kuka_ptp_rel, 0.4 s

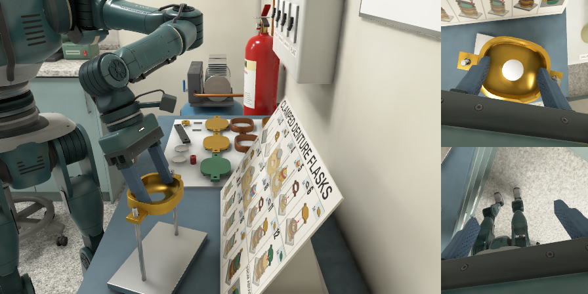R joints 119 47 -94 114 -65 97 -112, 378 -176 1225, 0 0 -100, 0 -100 0, 110. L joints 84 23 -95 87 -117 84 98, 557 105 1014, 34 17 -93, 50 -87 3, 70. Torso joints 502. Base. Camera 1038 -150 1347, -69 58 -43, 65 76 0

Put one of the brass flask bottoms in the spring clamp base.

L: PTP_REL {A1 -3.15, A2 -1.42, A3 -3.10, A4 -0.32, A5 -6.19, A6 -2.00, A7 4.13}
L: GRIP(82.3)
